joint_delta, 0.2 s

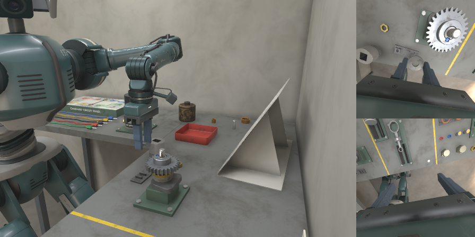R joints 3 122 19 109 -52 98 -153, 331 -368 348, 0 0 -100, 0 -100 0, 110. L joints 101 30 -100 117 97 -81 85, 366 72 131, -1 0 -100, 0 -100 0, 40. Torso joints 355. Base. Camera 709 -505 406, -36 89 -29, 93 38 -1

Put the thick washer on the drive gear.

R500500500499500500499500 L522463533417545461457490 B500500500
